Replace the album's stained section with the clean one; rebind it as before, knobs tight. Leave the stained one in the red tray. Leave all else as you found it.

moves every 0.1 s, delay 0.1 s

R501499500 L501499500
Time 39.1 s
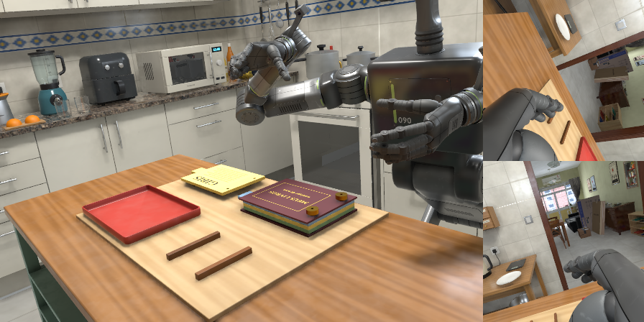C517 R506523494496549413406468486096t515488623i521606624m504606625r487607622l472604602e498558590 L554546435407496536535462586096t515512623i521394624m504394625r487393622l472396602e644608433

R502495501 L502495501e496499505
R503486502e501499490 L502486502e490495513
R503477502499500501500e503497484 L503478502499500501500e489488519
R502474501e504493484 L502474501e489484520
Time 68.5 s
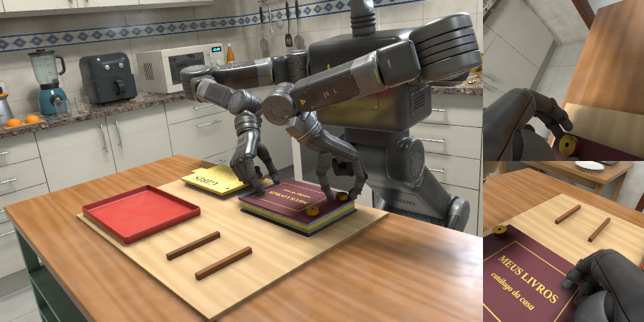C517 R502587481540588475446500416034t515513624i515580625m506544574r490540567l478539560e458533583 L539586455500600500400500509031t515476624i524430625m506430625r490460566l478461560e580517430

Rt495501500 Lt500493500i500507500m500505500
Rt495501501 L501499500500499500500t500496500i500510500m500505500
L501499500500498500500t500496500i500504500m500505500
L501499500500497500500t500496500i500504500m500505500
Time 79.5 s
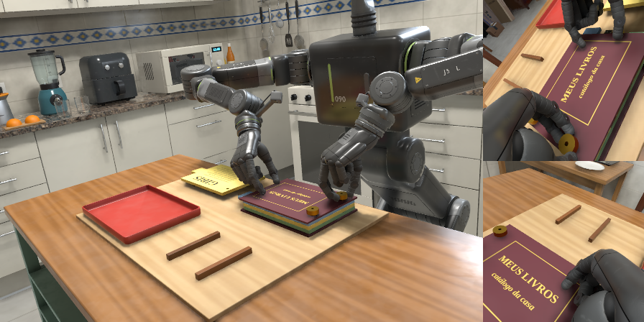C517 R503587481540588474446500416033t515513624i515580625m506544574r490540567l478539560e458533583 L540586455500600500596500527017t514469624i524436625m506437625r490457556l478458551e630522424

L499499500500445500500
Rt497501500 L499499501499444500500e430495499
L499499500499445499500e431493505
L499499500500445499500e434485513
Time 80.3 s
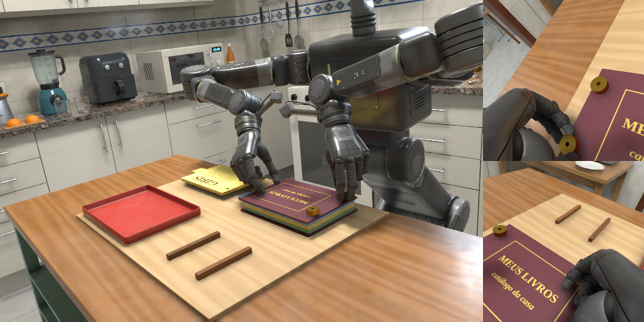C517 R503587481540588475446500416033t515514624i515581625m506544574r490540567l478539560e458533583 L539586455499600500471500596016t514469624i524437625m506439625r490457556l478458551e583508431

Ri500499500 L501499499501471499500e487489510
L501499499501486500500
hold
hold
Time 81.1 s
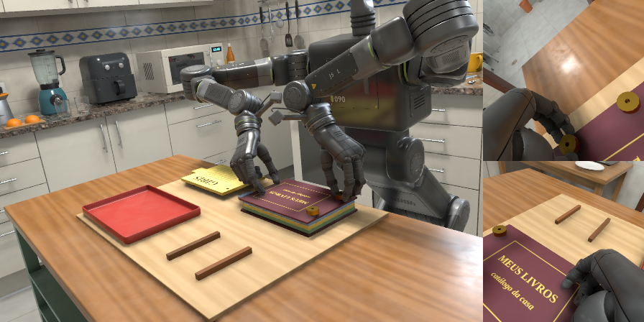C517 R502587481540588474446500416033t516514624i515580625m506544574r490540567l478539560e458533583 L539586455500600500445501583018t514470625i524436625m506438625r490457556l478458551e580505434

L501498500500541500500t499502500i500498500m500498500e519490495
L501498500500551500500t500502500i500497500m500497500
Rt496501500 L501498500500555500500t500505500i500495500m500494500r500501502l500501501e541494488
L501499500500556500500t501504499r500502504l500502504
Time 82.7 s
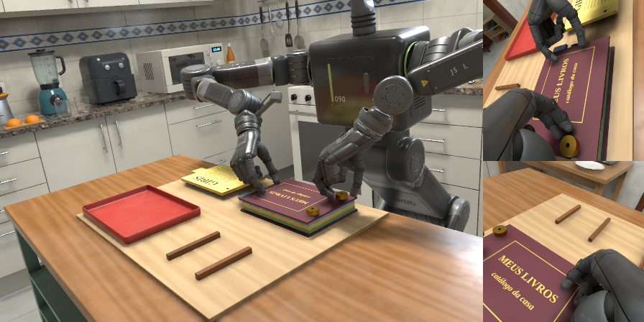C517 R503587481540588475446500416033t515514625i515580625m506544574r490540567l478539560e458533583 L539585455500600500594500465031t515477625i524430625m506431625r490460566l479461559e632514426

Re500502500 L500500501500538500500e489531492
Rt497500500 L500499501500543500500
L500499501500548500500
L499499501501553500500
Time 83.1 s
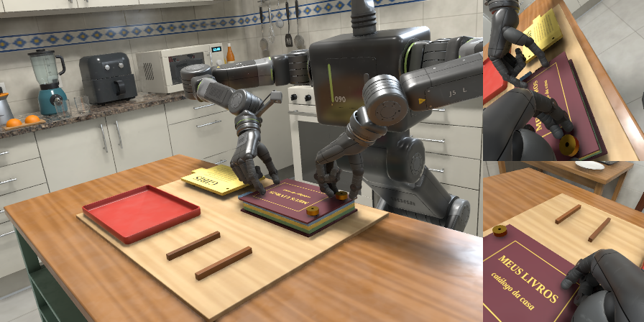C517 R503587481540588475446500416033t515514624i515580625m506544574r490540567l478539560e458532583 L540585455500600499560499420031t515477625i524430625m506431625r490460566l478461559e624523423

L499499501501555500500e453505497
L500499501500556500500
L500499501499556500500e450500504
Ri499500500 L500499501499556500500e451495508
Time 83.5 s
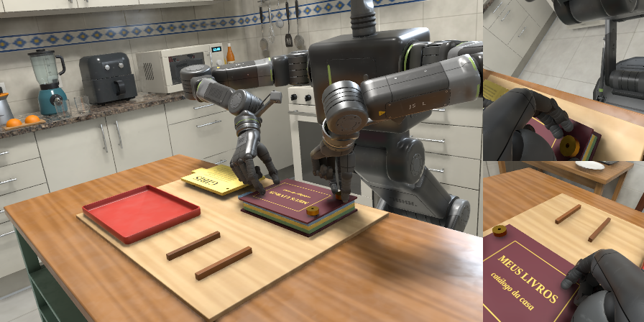C517 R502587481540588475446500416033t516513624i516580625m506544574r490540567l478539560e458533583 L539585455500600500485500401031t515477625i524430625m506431625r490460566l478461559e604525422

L500499500500556500500e453490511
L501500500499556500500
L501500500499556500500e465492512
Rt496500500 L500501500499555500500e471483513
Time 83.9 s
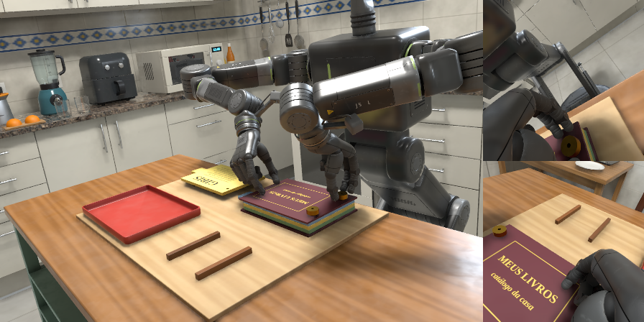C517 R502587481540588475446500416033t516513624i515580625m506544574r490540567l478539560e458533583 L539585455500600501417500444031t515477625i524430625m506431625r490460566l478461559e587522427

L500501500499548500500e478480512
L501500500499540500500e484480511
L501500500500523500500
L500499500500509500500e495493504
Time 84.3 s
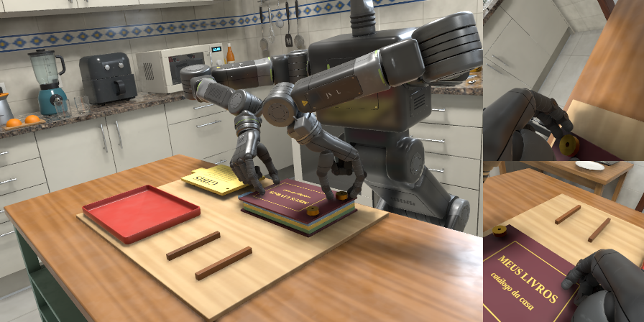C517 R502587481540588474446500416033t516514625i515580625m506544574r490540567l478539560e458532583 L539585455500600500400500506031t515477625i524430625m506431625r490460566l478461559e580514431

hold
hold
L501499500500499500500t500497500i500502500m501502500
Lt500494500i500505500m501504500
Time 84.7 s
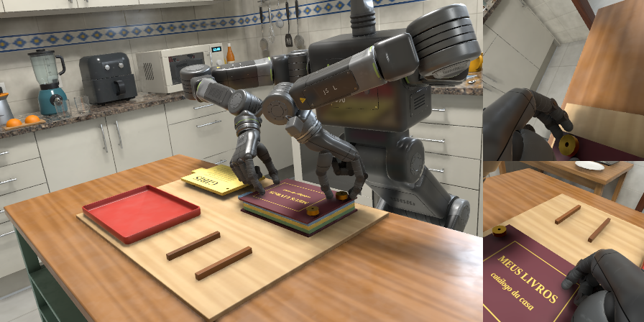C517 R502587481540588474446500416033t516513625i515580625m506544574r490540567l478539560e458533583 L539586455500600500400500509030t515476625i524431625m506431625r490460566l478461559e579514431

L501499501500498500500m500504500
Ri501500500 L501499501t500495500i500505500m500505500
L501499500500497500500t500498500i500505500m500505500
Rt495500499 L501499500500494500500t500501500m500505500
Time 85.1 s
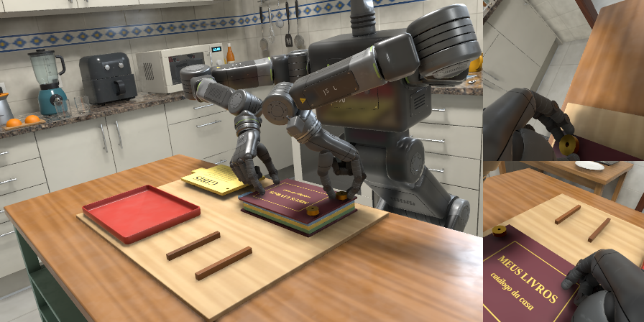C517 R502587481540588474446500416033t516513625i515580625m506544574r490540567l478539560e458533583 L539586455500600500400500506020t515472625i524437626m506437625r490460566l478461559e580514431

L501500500500484500500t501494498i499501499m500501499
Ri499500500 L501500500500472500500t501488496i499503498m500502498r500500498l501499498e507503496
L501499500500459500500t502483495i499504498m499504497r500500497
L501499500500450500500t502485496r500500497l501499497e522505490
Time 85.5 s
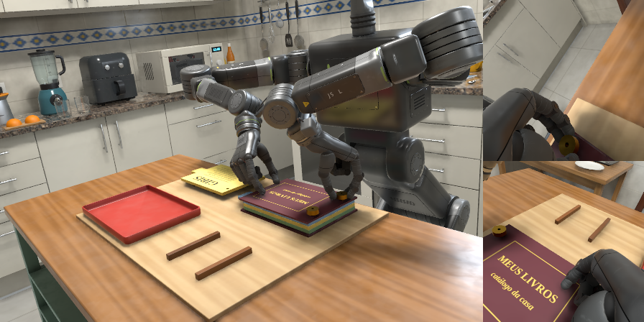C517 R502587481540588474446500416034t516513624i515580625m506544574r490540567l478539560e458533583 L539586455500600500405500469018t514470624i524438625m506437625r490460564l479460558e583515429

Rt495501500i499501500 L502499501500445501500i499505499m500505498r500500497
L502499501500444501500r500500497l500500498e537501488
L502499501500444500500r500500497l500500498
L501498501500445500500t503487496r500500497l500500498e545500491
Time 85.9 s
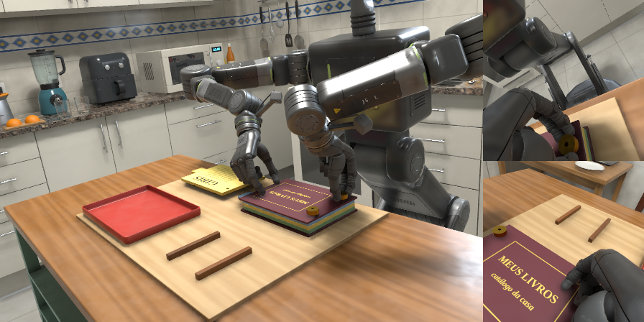C517 R503587481540588474446500416033t515513624i515580625m506544574r490540567l478539560e458533583 L539586455500600499457500410017t514470624i524438625m507437624r490460561l479460555e598517425

L501499501500445500500
L501499501500445500500m499506498r500499497l500499498e550498496
L501499501500444501500e551494501
L501499501500445501500
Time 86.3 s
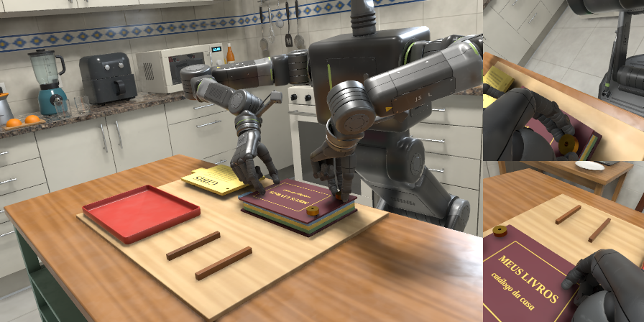C517 R503587481540588474446500416033t515513624i515580625m506544574r490540567l478539560e458533583 L539586455501600499527499404017t514469624i524438625m506437625r490460558l478459553e612516423

Rt496501501 L500499501500451501500i499506498r500499499l500499498e537488506
L500499501500457501500
L500499501500461500500t503488497r499499499
L500499501500466500500r499498499
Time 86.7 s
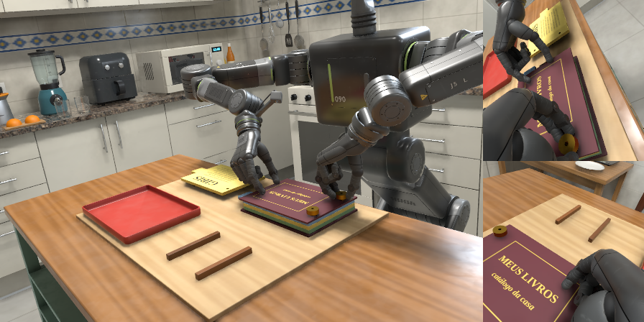C517 R503587481540588475446500416033t515514625i514580625m506544574r490540567l478539560e458533583 L540586455500600500582500443017t515469624i524437625m506437625r490459556l478458551e628511425

L500499501500471500500
L500499501500474500500t501492498i499504499m500504499e503492503
L500500501500474500500e506509498
Rt496500499 L500500501500470500500t502491498e506522494
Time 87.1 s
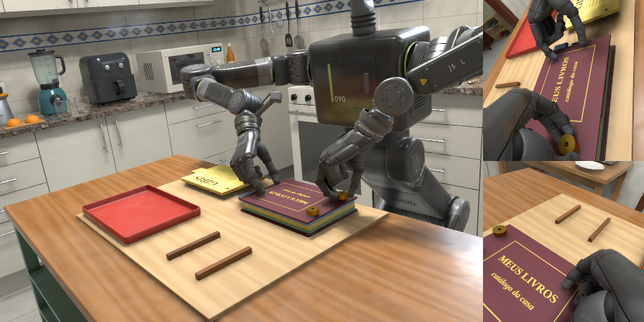C517 R503587481540588475446500416033t515514625i514580625m506544574r490540567l478539560e458532583 L540586455500600500599500486018t514470624i523437625m506437625r490457556l478458551e631506427

L500499500500466500500t502489497i499505499m500505498e500527493
L500499500499462500500t503487496i499506498m500506497e491527491
Rt496500500 L500499499499457500500m500507497e475524491
Ri501500500 L499499499500451500500t501489497
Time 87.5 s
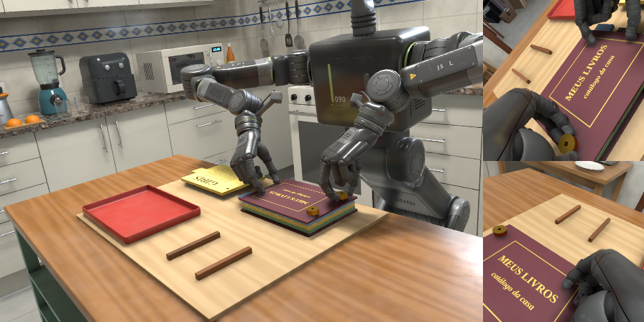C517 R503587481540588474446500416033t515514624i514580625m506544574r490540567l478539560e458533583 L540586455500600500592500540017t516469624i523437625m506436625r490457556l478458551e627517424

L499499499500446500500
L500499499500445500500t500488497e433491503
L500499499499444500500e433488508
L501499499499444499500e439492512
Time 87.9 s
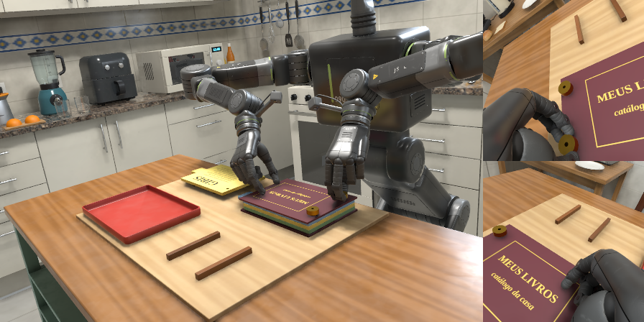C517 R502587481540588475446500416033t516514624i515580625m506544574r490540567l478539560e458533583 L539586455499600501537500593017t515470624i523438625m506437624r490457556l478458551e602515424

Rt496499500 L501499500499443499500e445488516
Re500503500 L501499500500445499500e455476521
L501499500499451500500e467471521
Ri499500500 L502499500499459500500e477477518
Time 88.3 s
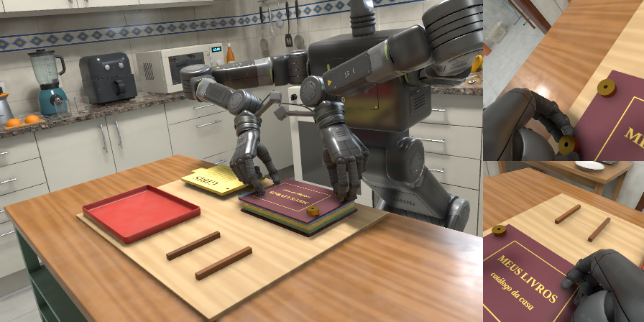C517 R502587481540588475446500416034t516513625i516580625m506544574r490540567l478539560e458532583 L539586455500600500460500592017t515470624i523438625m506437625r490457556l478458551e582507432

L502498500500475500500t501489497i500504499m500505498e488487511
Lt500491497i500503499m500504498
L502499500500498500500t500492498m500504499
Rt495500499 Lt500491497
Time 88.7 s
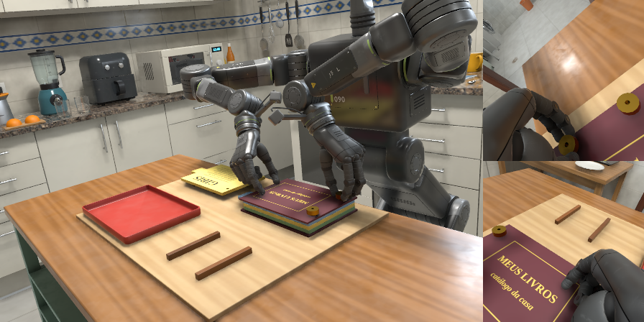C517 R502587481540588474446500416034t516513625i515580625m506544574r490540567l478539560e458532583 L539586455500600500440500580018t515470624i524438625m507437625r490457556l478458551e579503435

Lt501489497m499505498
Lt501490497
Rt495500500 L501499500500502500500t500496499i500501500m500502499
L501499500500503500500t500501500i500499500m501499500
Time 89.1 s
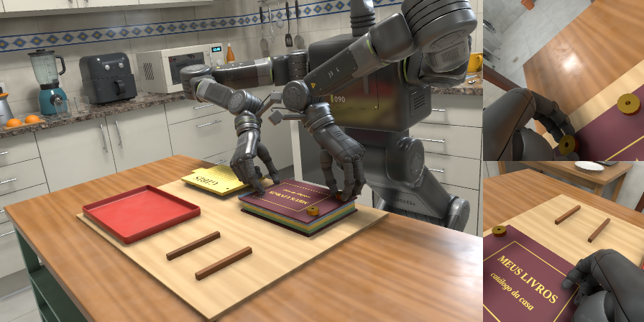C517 R502587481540588474446500416034t516513624i515580625m506544574r490540567l478539560e458533583 L539586455500600500440500580018t515470624i524438625m506437625r490457556l478458551e579503435

L501498500501513500500t500501500m501498500
L501498500501526500500t500502500i500498500m500498500
Rt495501500 L501498500500539500500t500502500i500497500m500497500e517490496
L501498500500549500500t500504500i500496500m500496500
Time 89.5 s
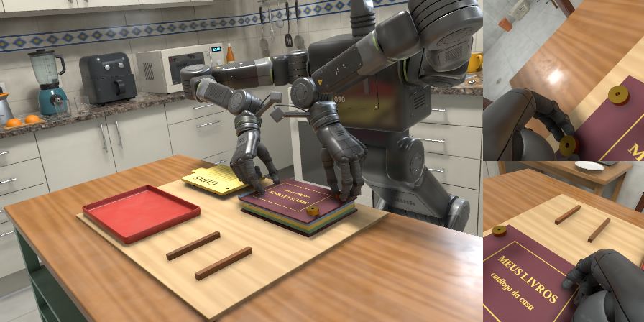C517 R502587481540588474446500416034t516513624i515580625m506544574r490540567l478539560e458533583 L539585455500600500463500593022t515473624i524436625m507435625r490457556l478458551e581503434

L501498500500554500500
L501499500500555500500i500497500m500497500r500501502l500501501e548499486
Ri501499500 L501499501500556500500r500502506l501502505e559511483
L501499501500555501500r500501505l501503505
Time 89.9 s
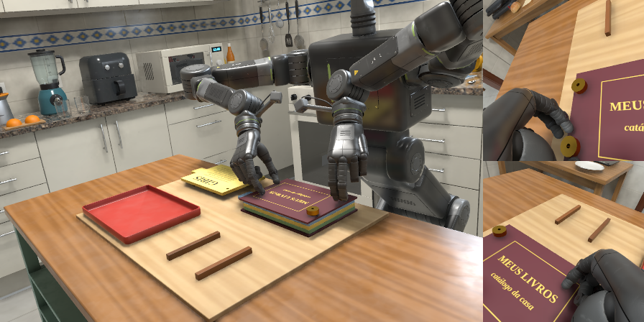C517 R502587481540588474446500416033t516514624i515580625m506544574r490540567l478539560e458533583 L539585455501600500550500587030t515476624i524432625m507430625r490458558l478459552e603502428

Ri500499501 L501500500501553501500i500499500r501503504l501501506
L501500500500552500500r500502504
Ri499500500 L500499500500546500500l500500503e545506502
L500499500501539500500r500500502
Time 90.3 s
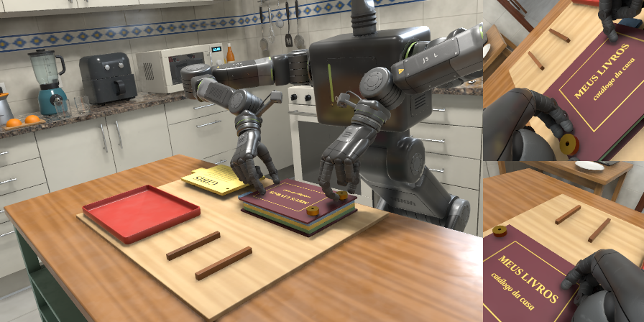C517 R503587481540588474446500416033t515514624i515580626m506544574r490540567l478539560e458533583 L540585455501600499596499530031t515476624i524431625m507430625r490461564l479461558e627508426

L499499500501534500500r500499501l500500501
L499499499501532501500r500499501
L499499499500530501500r500499501e504501501
L499499499500529501500e503513497
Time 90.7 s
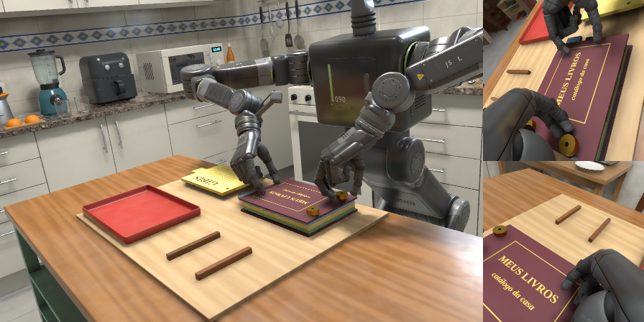C517 R503587481540588474446500416033t515514624i515580626m506544574r490540567l478539560e458532583 L540585455500600500598500483031t515476624i524431625m507430625r490460565l478461559e632507427

L500500500500528500500r500500501e502523494
Ri501500499 L500500501500530500500e498527493
L500499501500536500500e491532491
L500499501500541500500
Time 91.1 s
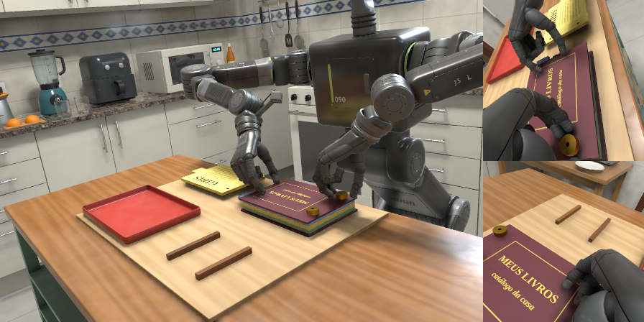C517 R503587481540588475446500416033t515514624i515580625m506544574r490540567l478539560e458533583 L539585455500600500581500441031t515476624i524431625m507430625r490460566l478461559e631518424

Ri500501500 L500499501500546500500
Ri499500501 L500499501500552500500
L500499501500555500500
L500499501500556500500e449503500
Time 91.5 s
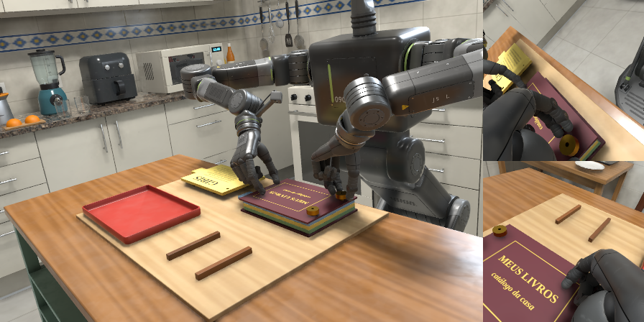C517 R503587481540588475446500416033t515514624i515580625m506544574r490540567l478539560e458532583 L540585455500600500521500402031t515476624i524431625m507430625r490460566l478461559e616523422

L500500501500556500500
L500500501500556500500e451500506
L500500501499556500500e451492510
L500499500499555500500
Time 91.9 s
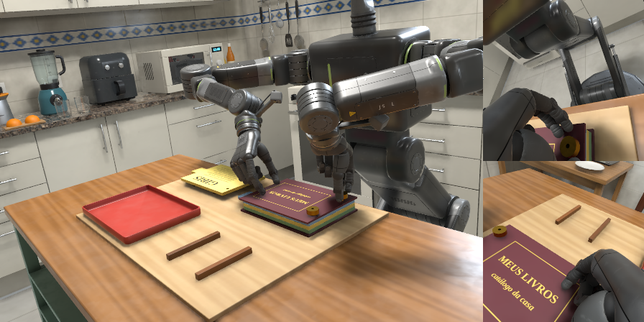C517 R503587481540588474446500416033t515513624i515580626m506544574r490540567l478539560e458532583 L540585455500600501443501418031t515476624i524431625m507430625r490460566l478461559e595522424

Rt496501501 L500498500499556500500e464493512
L501501500499556500500e469492512
L500500500499550500500e474483513
Rt496500500 L501501500499543500500
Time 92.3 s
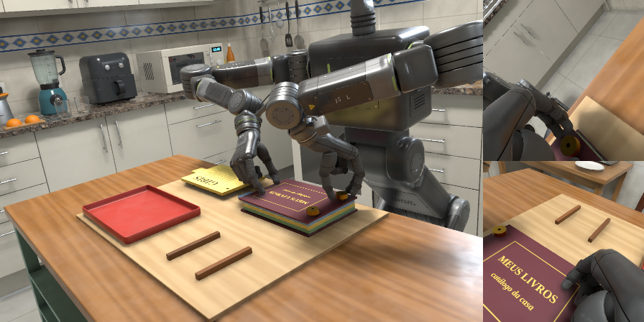C517 R502587481540588475446500416033t516514625i515580626m506544574r490540567l478539560e458532583 L539585455500600501401500483031t515476624i524431625m507430625r490460566l478461559e582518429

Rt496500499 L501500500499528500500e491490506
L501500500500513500500
hold
hold
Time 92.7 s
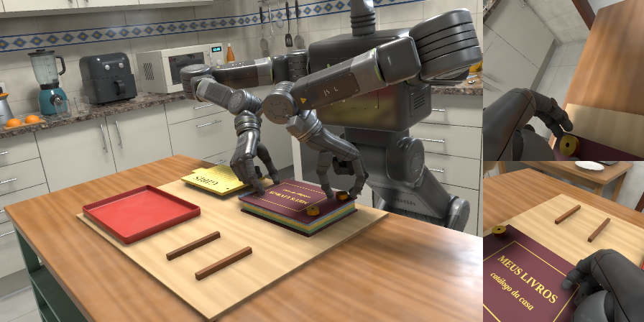C517 R502587481540588474446500416033t516513625i515579626m506544574r490540567l478539560e458532583 L539585455500600500400500510031t515476624i524431625m507430625r490460566l478461559e580516431

Li500498500
Ri501501500 L501499500500499500500t500494500i500504500m499505500
L501499500500498500500t500490500i500510500m499510500
Lt500496499i499501500m500501500r500500499
L501499500500498500500t500501500i500499500m500500501r500499500
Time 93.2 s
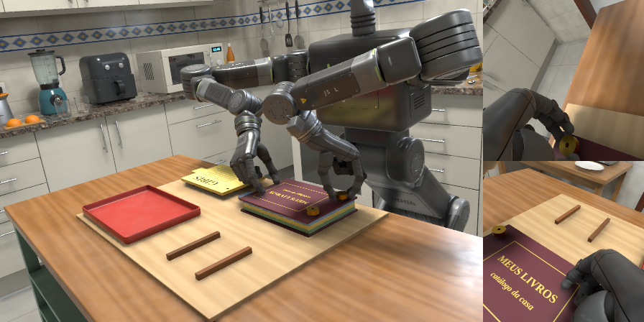C517 R502587481540588474446500416033t516514624i516580626m506544574r490540567l478539560e458532583 L539585455500600500400500508020t515471625i524437625m506436625r490460566l478461559e580516430

L501500500499498500500i500503500m501500500
Rt495500500 L501499501499495500500i500503500m500500501
Ri499500500 L501499501500484500500i500504500m500500499
L501499500501472500500t500497499i499500500m500502499r500501500
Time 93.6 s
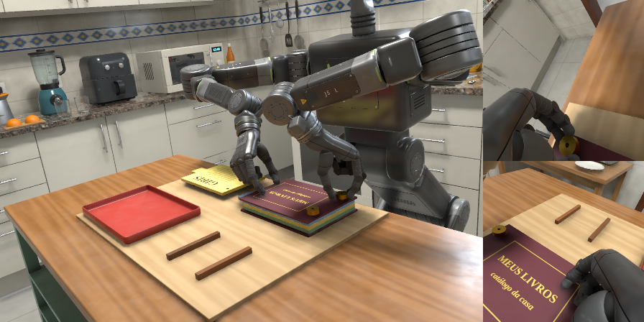C517 R502587481540588474446500416033t516514624i516580625m506544574r490540567l478539560e458532583 L539585455500600500400500501022t515473624i524437625m507435626r490459566l478461559e580516430

L501500500500459500500t501492498i499502499m500505498r500500498l501500499e514505493
L501500500500449500500m500504499r500500497l501500497
L501499500500446500500r500500497e530502489
L501499500500445501500t502493499i500503500r500500497l500500497
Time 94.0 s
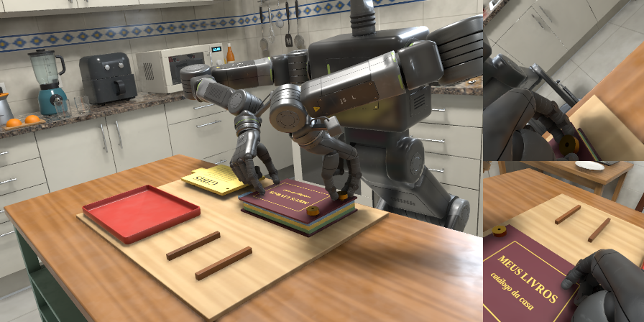C517 R502587481540588474446500416033t516513625i515580625m506544574r490540567l478539560e458532583 L539586455500600500425500434018t514471624i523437625m507438624r490460563l479461557e590518426

L501499500500445501500t502491498i500504499m499503499r500500497e543502489
Rt495500499 L501499500500445500500t503490498i499505499m499504499r500500497l500499498
Ri500500499 L501499500500445500500t503489497i499506498m500505498r500500497l501499498e549498494
L501499501500444501500t503488497l501499498
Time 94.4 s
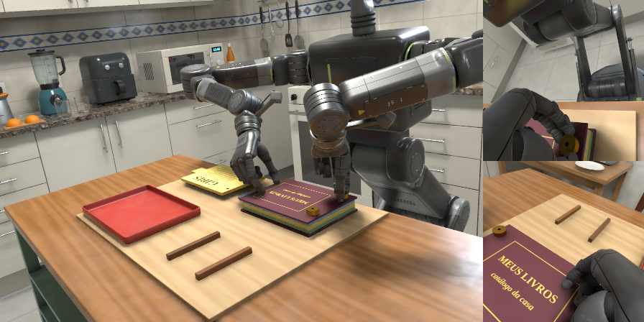C517 R502587481540588474446500416034t516513624i515580625m506544574r490540567l478539560e458532583 L539586455501600500496500400017t514469624i523437625m506438625r490460560l479460554e608519423

L502499501500444501500i499507498m500505498r500499497l500499498e552495500
Rt495500500 L502499501500446500500l500500498
Ri500500501 L501499501500452500500l500499498
L501499501499457501500t504489497r499499499l500499499e527487507
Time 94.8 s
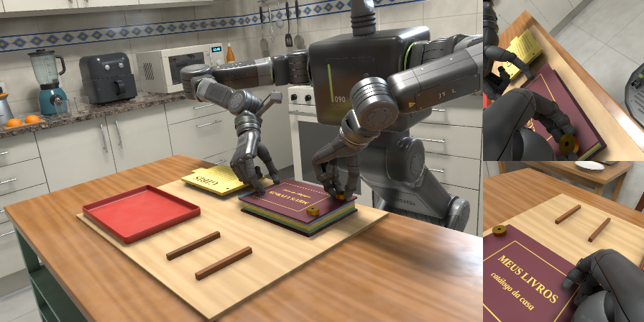C517 R503587481540588475446500416033t515513624i515580625m506544574r490540567l478539560e458532583 L539585455501600500567499426017t514469624i524437625m506438624r490459557l479459552e626517424

L501500501499460501500
L501500501499465501500
L501499501500469500500r500499499e508493504
Rt495500500 L501500502500470500500e508507500
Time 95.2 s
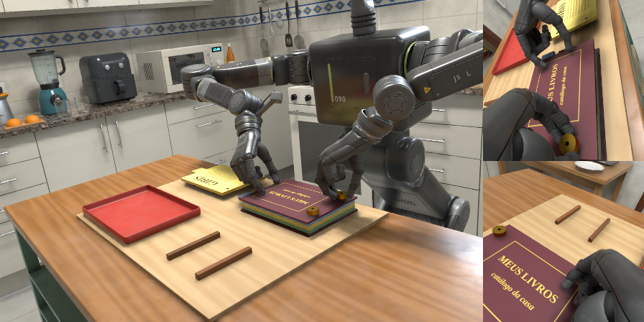C517 R503587481540588474446500416033t515513624i515580625m506544574r490540567l478539560e458533583 L540585455500600500596500471017t515469624i524437625m506438624r490458556l478458551e632511426

Rt495501501 L501500502499469500500e505517497
L501500501499466500500e500522495
L500500501499463500500e490522493
L500499501499457500500e477524493
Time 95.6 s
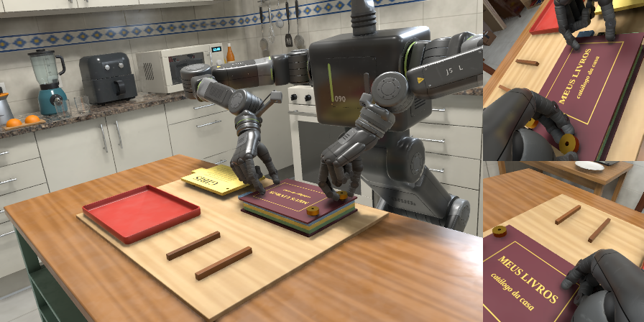C517 R503586481540588474446500416033t515514625i515580626m506544574r490540567l478539560e458532583 L540585455500600500598500519017t515469624i524437625m506438624r490457556l478458551e632519425

L500499501499450500500
Rt496500499 L500499500500445500500
Rt496500499 L499499501499445500500e432494499
L499499501499444499500e430492504
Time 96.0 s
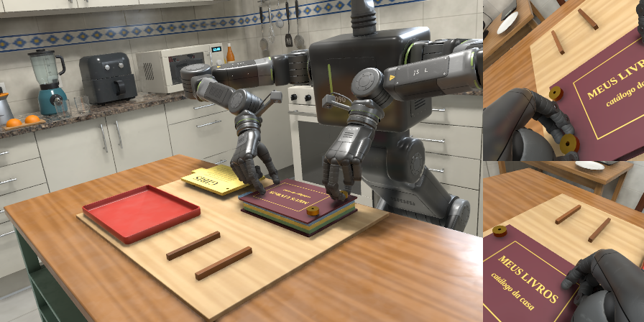C517 R503587481540588475446500416033t515514624i515580626m506544574r490540567l478539560e458532583 L540585455500600501557499582017t515469624i524437625m506439624r490457556l478458551e611522422

L499499501499445499500e432484513
L500499501499445499500e440470519
Rt496500500e500502500 L500499500499444498500e447459525
L500499500499449499500e460464525
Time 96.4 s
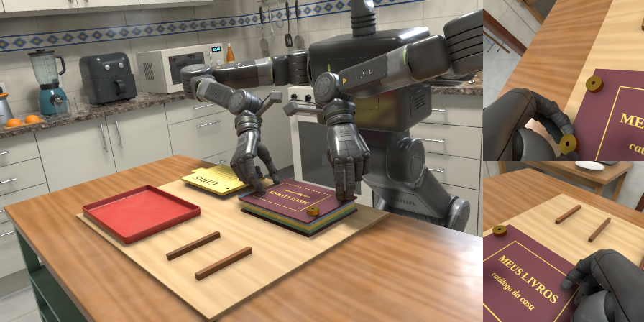C517 R503587481540588474446500416033t515514624i515580626m506544574r490540567l478539560e458532582 L540586455500600501480499598017t515470624i524437625m506439624r490457556l478458551e587511429

L500499500499457499500e474478518
Rt496499500 L500499500499471499500
L500499500500487499500e493496505
Lt501488497
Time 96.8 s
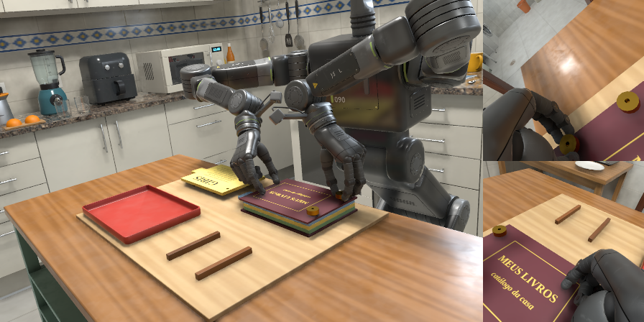C517 R502587481540588474446500416033t516514624i515580626m506544574r490540567l478539560e458532583 L539585455500600500440500580017t515470624i524437625m506439624r490457556l478458551e580505434

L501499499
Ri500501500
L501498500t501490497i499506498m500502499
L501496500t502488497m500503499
